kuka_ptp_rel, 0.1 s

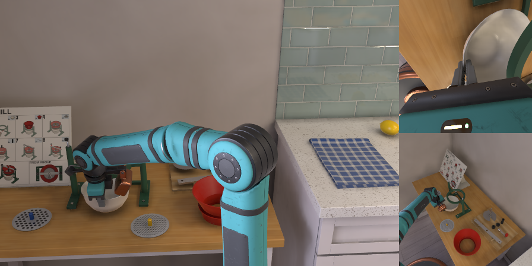R joints -39 -2 115 -14 58 145, 548 332 73, 27 -5 -96, 95 -16 27, 6. Camera -682 284 902, 88 -20 -44, -23 -97 0

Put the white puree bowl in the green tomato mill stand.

PTP_REL {A1 0.05, A2 0.01, A3 0.01, A4 0.01, A5 -0.03, A6 -0.04}
GRIP(1.0)
